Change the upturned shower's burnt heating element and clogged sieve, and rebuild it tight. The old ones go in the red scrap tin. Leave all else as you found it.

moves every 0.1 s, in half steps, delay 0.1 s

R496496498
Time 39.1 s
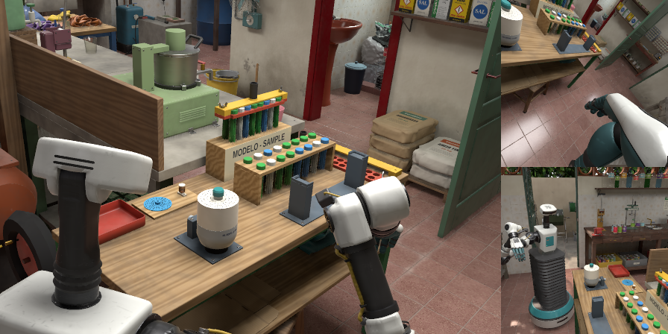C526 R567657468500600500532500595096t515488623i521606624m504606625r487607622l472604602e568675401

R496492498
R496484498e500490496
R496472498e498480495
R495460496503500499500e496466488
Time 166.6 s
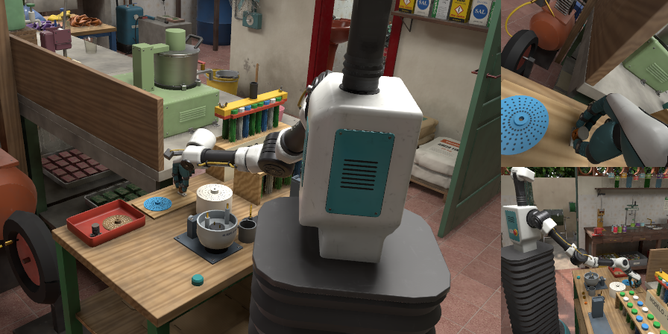C526 R455713643499600501447498585017t515530625i524561626m507562625r490540566l479539560e528647569

R502484496t503528488i498487495m499488494r500500497l500500497
R502466494t503526490i498486495r500500497
R501440483502496501500r500500497l501501498
R503420462500492500500r500500497l501501498
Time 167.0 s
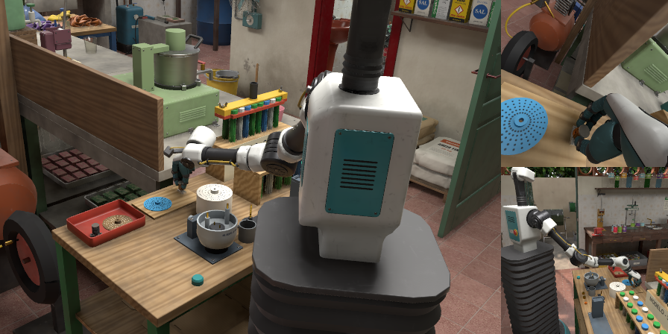C526 R455710643499600501447498585013t515534624i524562625m506562624r490540562l479539556e529647569

R501410440500488500500r500500497l501501498
R501412420500486500500l500500498
R500424411500486500500r500501497l500500498
R500440416498488499500
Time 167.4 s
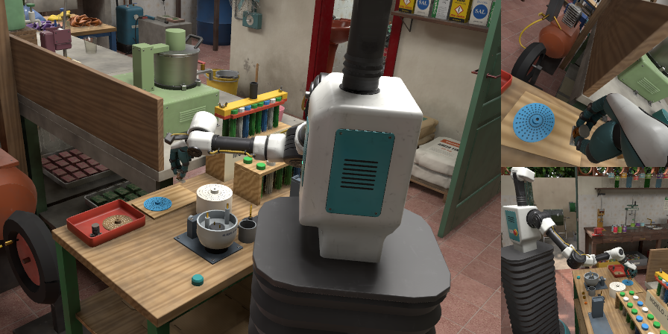C526 R455694631499600502440497580013t515534624i524562625m506562624r490540559l479540554e543644576

R500458437498492499500i497485495l500501498
R499478467
Rr499501499
hold
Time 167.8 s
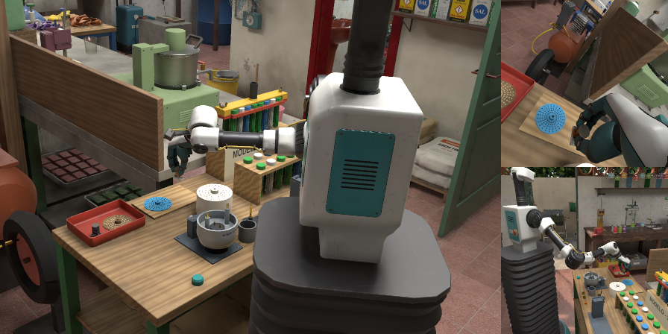C526 R455687621499600502437498577013t515534624i524561625m506562624r490541557l478541552e550640579

hold
Rr500502499
hold
B496502496
B486508484
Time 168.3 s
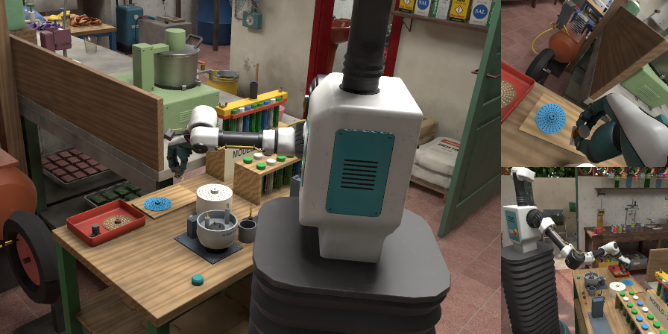C526 R455687621499600502437498577013t515534624i524561625m506562624r490543556l478541551e550640579

B472517468
B461525454
B455528447
B456527449
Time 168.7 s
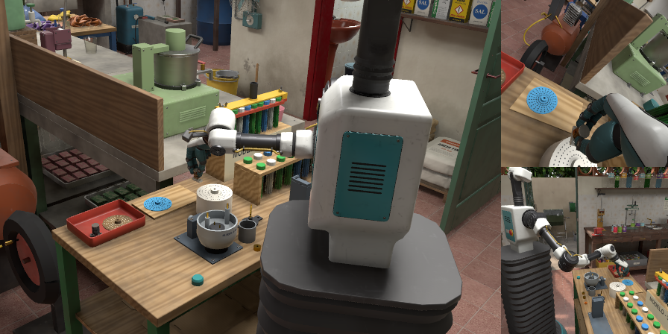C526 R481688621499600501444498583013t515534624i524561625m506562624r490543556l478541551e578638569

B464522459
B479513475
R484506508
hold
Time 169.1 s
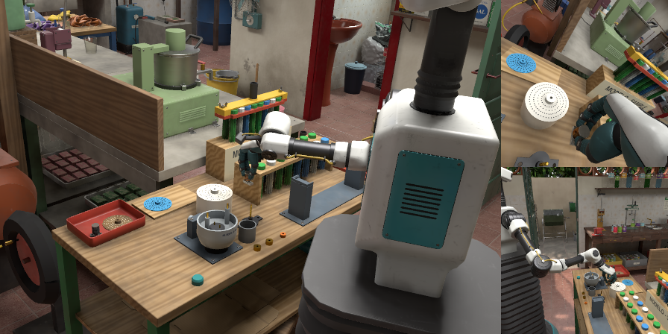C526 R511686617498600502453497588013t515534624i524561625m506562624r490543556l478541551e593640558

hold
R503496499500500500500
Rt503524490i497484494
hold
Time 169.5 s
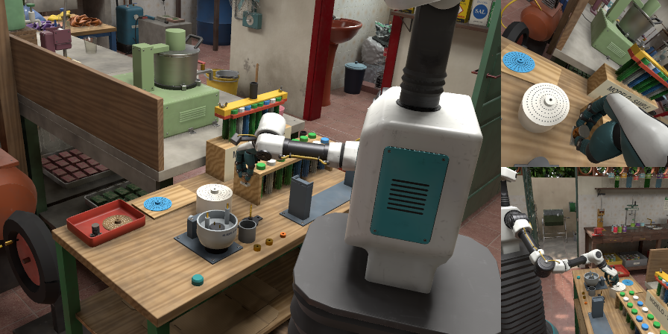C526 R508688620499600501453499588013t515534624i524561625m506562624r490543556l478541551e594639559

hold
hold
hold
hold
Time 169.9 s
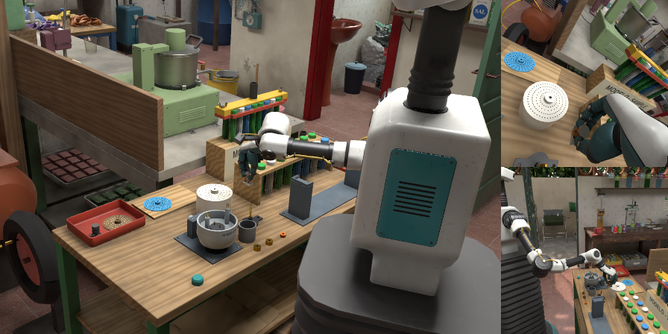C526 R509687618499600502453498588013t515534624i525561625m506562624r490543556l478541551e594640559

hold
R492486477
R484474454
R472462428500498500500
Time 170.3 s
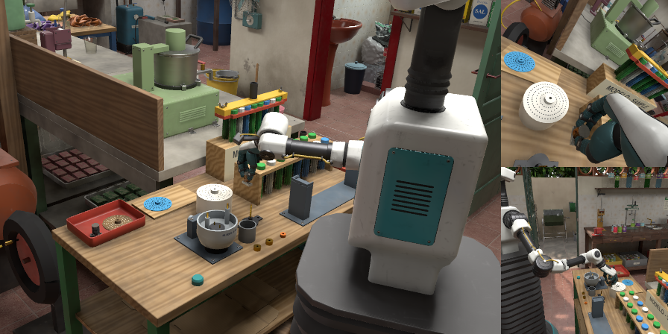C526 R508687618499600501453498588013t515534624i525561625m506562624r490543556l478541551e594640559

R462458409500496500500
R454454392500494500500
R452458387
R451464384500496500500
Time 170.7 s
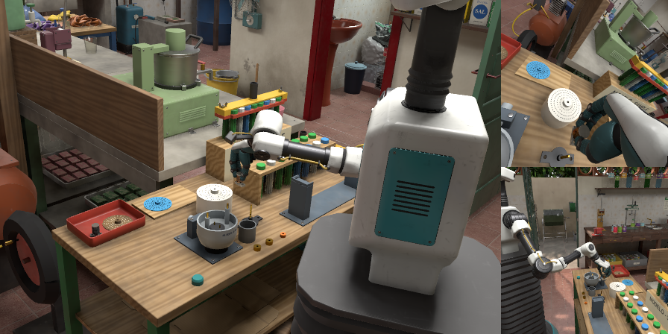C526 R501679599499600502451498587013t515534624i525561625m506562624r490543556l478541551e588649551

R451474384498496499500
R454494388498494499500
R460518399
R472552428i496484493
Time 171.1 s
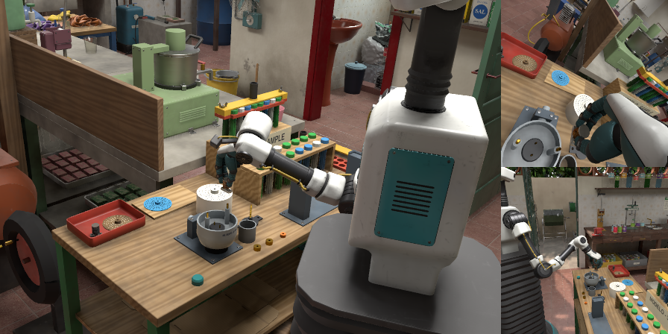C526 R492675577499600501448498585013t515534624i525561625m506562624r490543556l478541551e572664529

R483574458501498498500
R496578483
R500564494
R501536498
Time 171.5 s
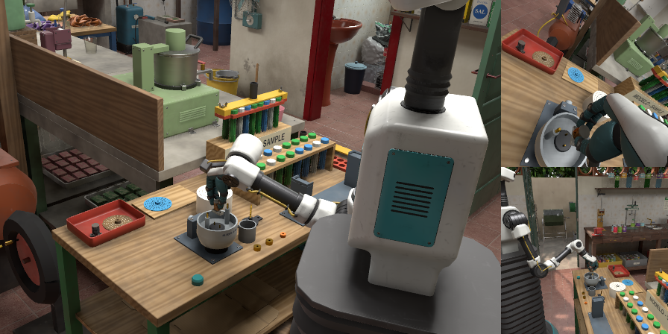C526 R488687569500600501447499585013t515534624i524561625m505562624r490543556l478541551e571668519

R499512497
R499498497
hold
hold
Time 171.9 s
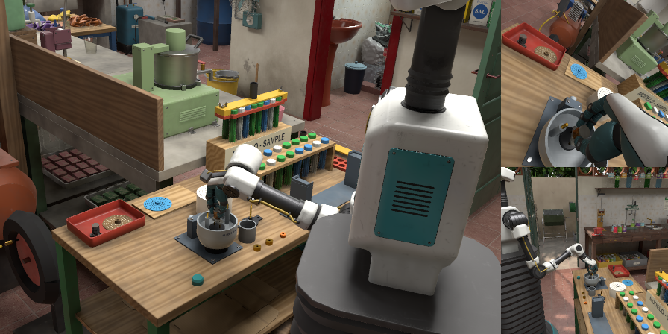C526 R488692569500600501447499585013t515534624i524561625m505562624r490543556l478541551e573668518

hold
R501498498500496500500
R500500496
R500502496
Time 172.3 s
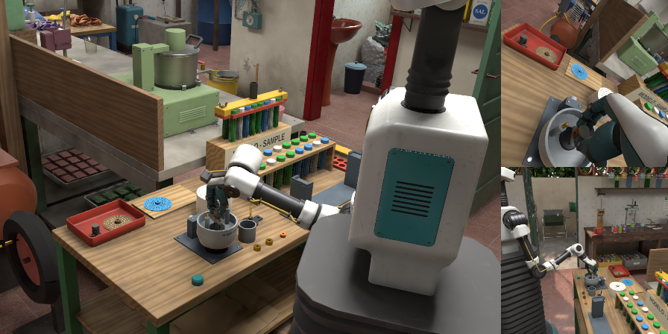C526 R489692569500600501446499584013t515534624i524561625m505562624r490543556l478541551e573668518

R500504496
R501506498
R501506498
R501508498
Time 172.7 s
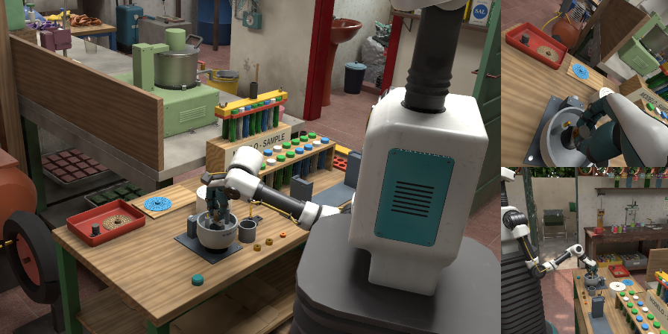C526 R489694569499600501446499584013t515534624i524561625m505562624r490543556l478541551e573669517

R499508497
R499508497
R501504498
hold
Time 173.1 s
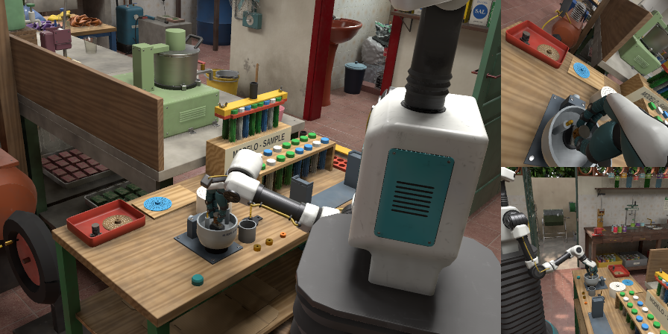C526 R488696569499600501446499584013t515534624i524561625m505562624r490543556l478541551e574669517

R501498498
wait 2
R499506497
R501514498
R502520496
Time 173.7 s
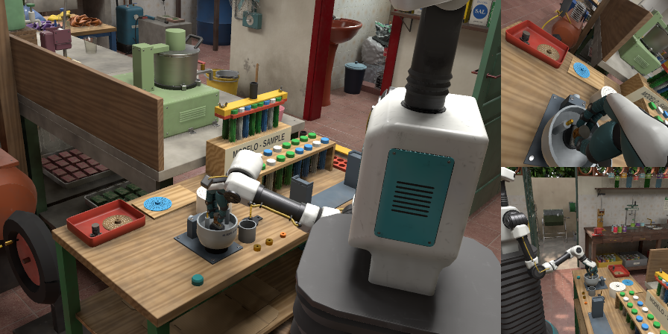C526 R488696569499600502446498584013t515533624i523561625m505562624r490543556l478541551e574669517

R502524496
R501526498m501490496
Rt504526490i498488496m500489496
R502510496
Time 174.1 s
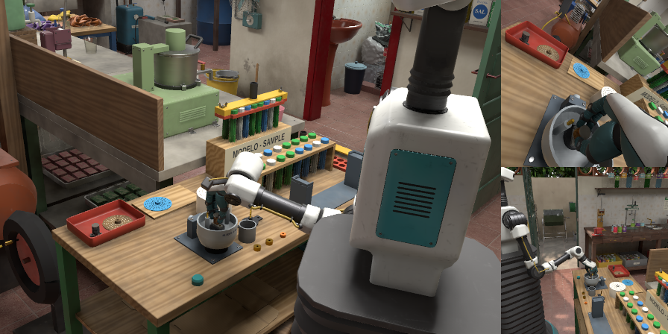C526 R488697569498600503446497584013t514533624i523560625m506561624r490543556l478541551e574669517

R502496496
R499494497
hold
hold
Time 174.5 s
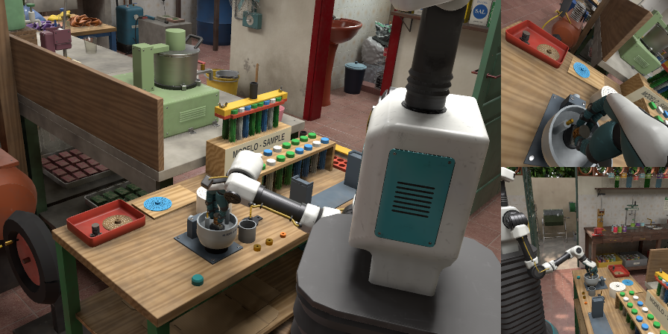C526 R489696569499600501446499584013t515533624i524561625m505562624r490543556l478541551e574669517

R499496497500498500500t502520493i498490497m500491497
R499496497500496500500t501507498i499496499m500497499
R499496497500498500500t500499500i500501500m500501500
R499492497500502500500
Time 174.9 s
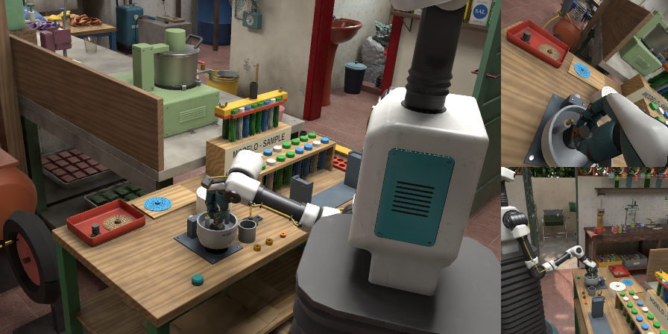C526 R489696569499600501445499583014t515533624i524562625m505562625r490543556l478541551e574669517

R501474498t500498500i500502500m500502500
R503458499t500496500i500504500m500504500
R512460507502504501500t500483500i500515500m500515500r500500503l500499503
R525480517500508500500t500478500i500519500m501519500r500497506
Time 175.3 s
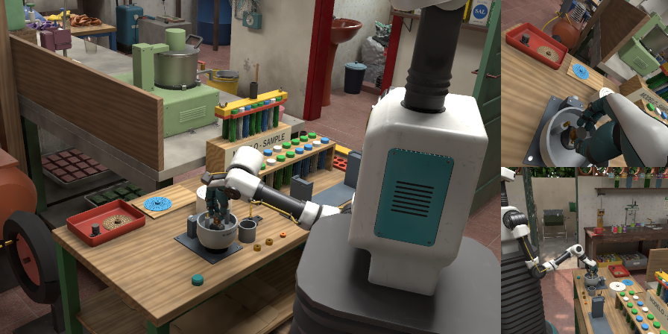C526 R489691569499600501445498584022t514529624i524566626m505567625r490543556l478541551e574668519

R549510533500516500500t500484500m501514500r500499504l501497504
R565536547500524500500r500498505l501499505
R575554553500530500500r500499505
R575560553500532500500m500501500r500498503
